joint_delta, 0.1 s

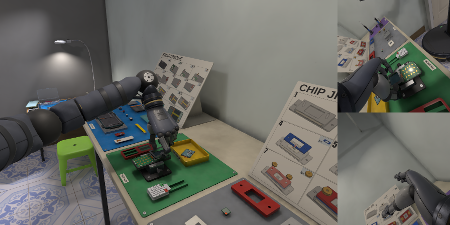R joints 39 45 -41 133 -18 -42 142, 531 -84 284, 53 85 9, 76 -51 41, 96, tips 15 -12 123, 21 106 124, 4 106 125, -13 107 122, -28 104 102. L joints 37 70 -16 69 104 -103 -82, 454 526 46, 0 0 -100, -24 97 0, 22, tips 17 -21 107, 17 -71 108, 6 -45 63, -10 -42 56, -22 -42 51. Torso joints 554. Camera 314 -10 406, 28 88 -38, 95 -30 1

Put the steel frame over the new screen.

R500500500499500501500500 L526485485478487478498485t500492497i501508497m500500500r500500500l501501501
